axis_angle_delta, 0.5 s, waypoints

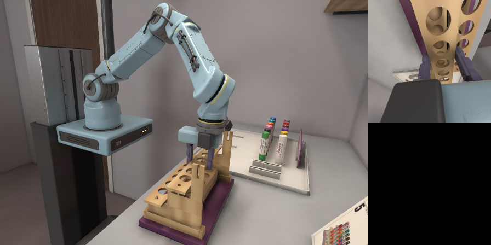R 617 -203 123, 0 0 -100, -100 -2 0, 43. Base. Camera 773 -691 382, -40 87 -28, 90 43 4

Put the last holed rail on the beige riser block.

position: 0.0 0.1 -1.7; rotation: -0.05 -1.00 0.04 0.2; gripper: 3.4
base: 0.0 0.0 0.0
